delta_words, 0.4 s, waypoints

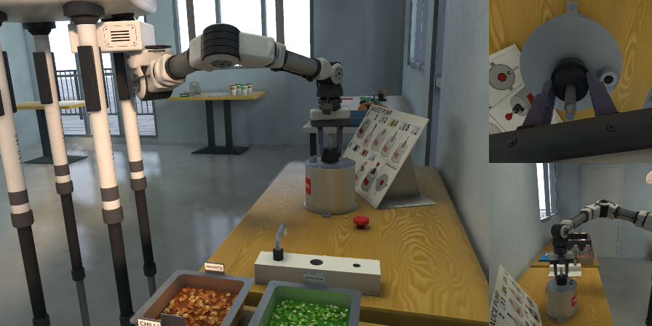R 245 285 1247, 1 100 0, -100 1 5, 41. Base. Camera 467, -1 25 97, 100 5 0

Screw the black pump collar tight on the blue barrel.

R up 1 tipaway 0 open 13 B500500500
